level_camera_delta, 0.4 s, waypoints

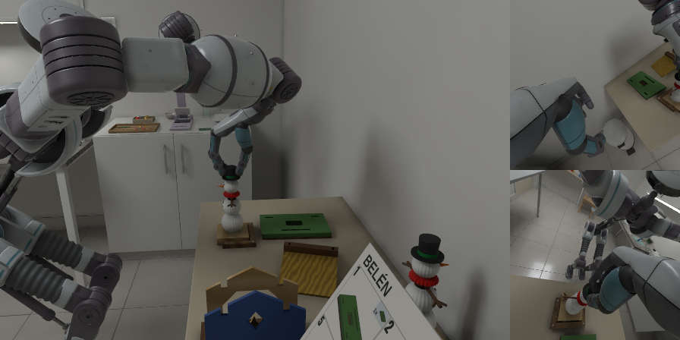R -63 320 930, -1 100 -1, -95 -1 30, 21, tips 22 37 153, 33 79 154, 8 79 154. L -124 200 1231, 0 100 1, -100 0 -1, 41, tips 22 -16 147, 22 -101 148, 9 -54 93. Base. Camera 522, 0 33 94, 100 1 0

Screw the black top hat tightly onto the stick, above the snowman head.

R500502500500500500485t501511497i499493498m501496499 L500500500500500500499t500500500i500500500m500500500 B500500500
